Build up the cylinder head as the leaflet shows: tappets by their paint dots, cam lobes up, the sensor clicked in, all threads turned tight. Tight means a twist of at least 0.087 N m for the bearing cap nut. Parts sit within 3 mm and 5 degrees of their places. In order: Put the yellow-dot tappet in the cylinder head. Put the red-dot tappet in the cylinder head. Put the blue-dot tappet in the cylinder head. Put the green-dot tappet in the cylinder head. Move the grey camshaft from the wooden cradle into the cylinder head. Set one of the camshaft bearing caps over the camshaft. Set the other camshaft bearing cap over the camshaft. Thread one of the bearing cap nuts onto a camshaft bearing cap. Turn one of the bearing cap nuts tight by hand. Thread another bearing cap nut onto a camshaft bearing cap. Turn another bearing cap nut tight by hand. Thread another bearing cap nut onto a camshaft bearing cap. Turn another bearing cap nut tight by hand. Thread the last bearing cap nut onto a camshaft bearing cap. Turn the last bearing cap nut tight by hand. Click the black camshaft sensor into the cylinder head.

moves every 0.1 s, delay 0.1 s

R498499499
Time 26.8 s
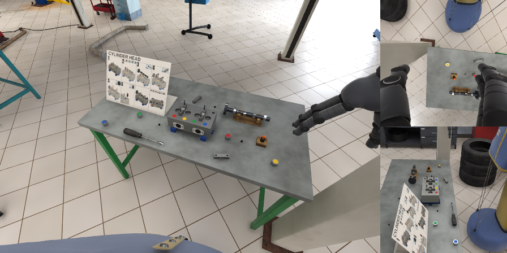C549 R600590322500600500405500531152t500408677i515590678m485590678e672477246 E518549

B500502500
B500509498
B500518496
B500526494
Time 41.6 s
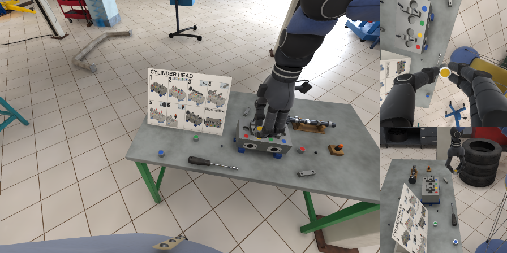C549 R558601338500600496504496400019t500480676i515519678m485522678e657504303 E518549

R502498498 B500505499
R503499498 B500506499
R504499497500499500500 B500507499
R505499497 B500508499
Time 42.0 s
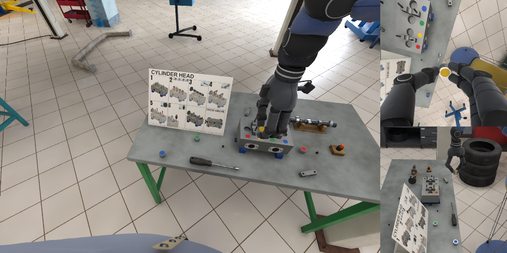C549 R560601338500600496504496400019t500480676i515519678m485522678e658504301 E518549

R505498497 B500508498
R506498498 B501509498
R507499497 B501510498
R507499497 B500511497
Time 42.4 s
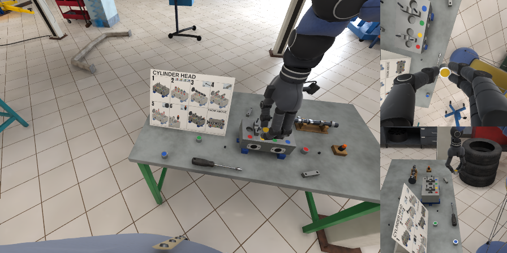C549 R563601337499600496505496400019t500480676i515519678m485522678e661504298 E518549

R507498497500499500500 B500512497
R508498496 B500513498
R508498496 B500513498
R509499496500499499500 B500514497
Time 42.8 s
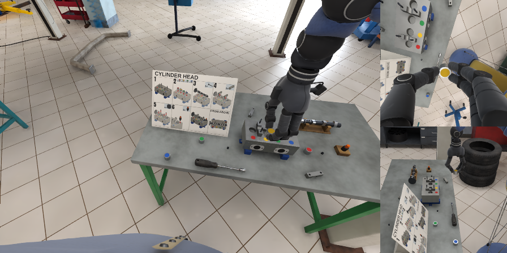C549 R567601336499600496506496400019t500480676i515519678m485522678e663504295 E518549

R510499496 B501515497
R510499496i500494498m500489496 B501515497
R511498497 B500515497
R511498496500499500500 B500516497
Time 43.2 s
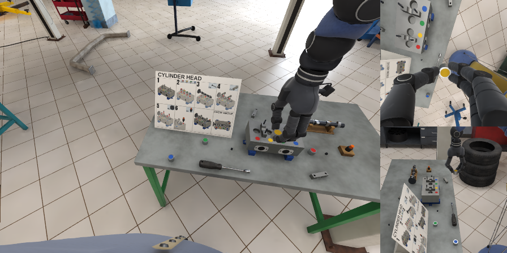C549 R571601334500600496507496400019t500480676i515519678m485522678e666504290 E518549

R511498495 B500517496
R511499495 B501517496
R511499496500499500500 B501517497
R512499496 B500517497
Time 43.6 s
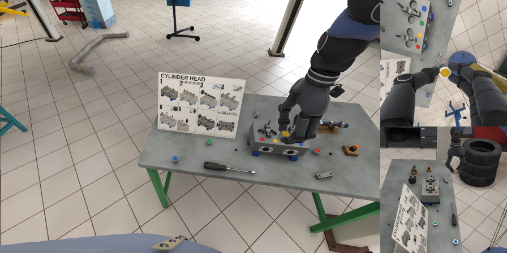C549 R577601333500600496507496400019t500480676i515519678m485522678e670504285 E518549

R512499496500499499500 B500517496
R512498495 B501517496
R512498496 B501518496
R513499496500499500500 B500518496
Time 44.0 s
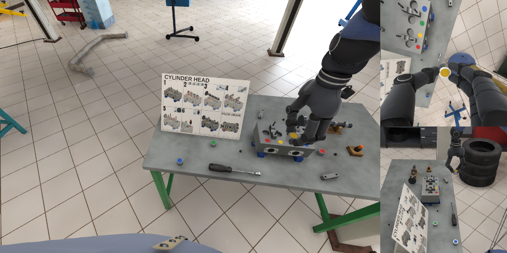C549 R583601331500600496509496400019t500480676i515519678m485522678e673504280 E518549

R513499496e509500482 B500518496
R512498495 B500517497
R511497496 B500517497
R512499496500499499500 B501517496
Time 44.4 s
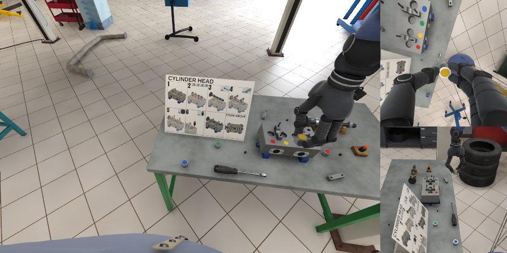C549 R589601330500600496510496401019t500480676i515519678m485522678e676504273 E518549

R512499497 B501517496
R512498497e508499483 B500517497
R511498496500499500500e508499482 B500516497
R510498495e507501484 B501516497
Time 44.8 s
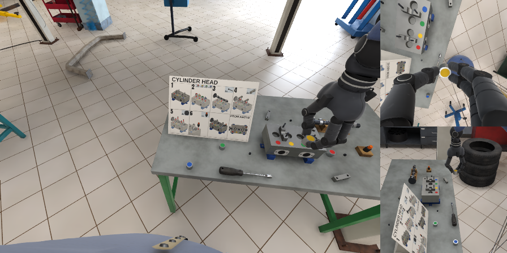C549 R594602329500600496511496401019t500480676i515519678m485522678e678504268 E518549

R511499496e506502486 B500516497
R511499498e506502487 B500515496
R509498497e507502486 B501514497
R509498496500499500500e505502487 B501514497
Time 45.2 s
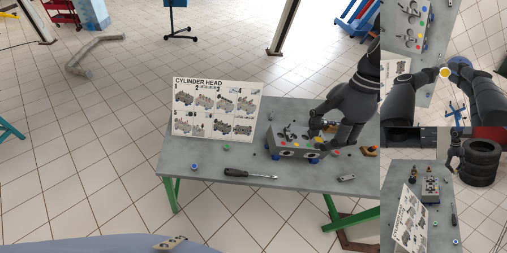C549 R600601328500600495512496401019t500480676i515519678m485522678e681503262 E518549

R509499497e505502488 B500513497
R508498497e505501488 B500513497
R508498497e504501489 B500512498
R507498498500499499500e504502491 B500511498
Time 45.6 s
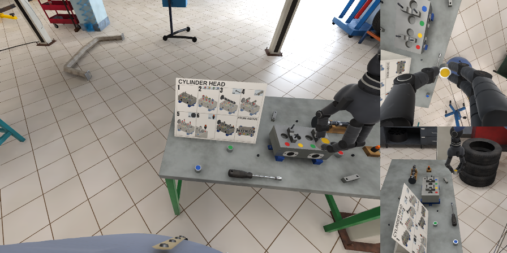C549 R604602326499600495513496401019t500480676i515519678m485522678e682503258 E518549

R506499498e504502491 B500510498
R506499498e504502491 B500510498
R506498498e504502491 B500509498
R505498498e503501492 B501508498
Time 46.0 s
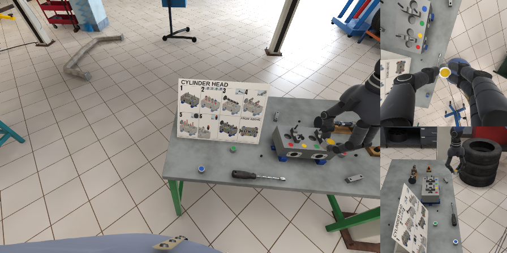C549 R608602326500600495514496401019t500480676i515519678m485522678e683503255 E518549

R504498498e503502493 B501507499
R503498499e504503493 B500506499
R502499499500499500500e503501493 B500505499
R502499498e502502495 B500505499
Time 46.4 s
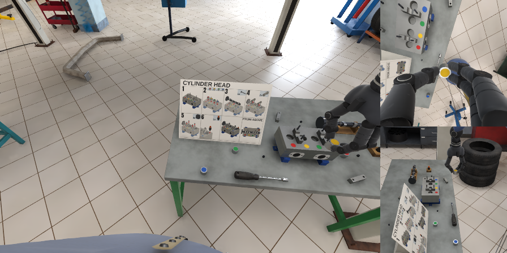C549 R610601325500600495513495401019t500480676i515519678m485522678e684503252 E518549

R501498498e503503495
R500498499e502503496 B500502499
hold
hold
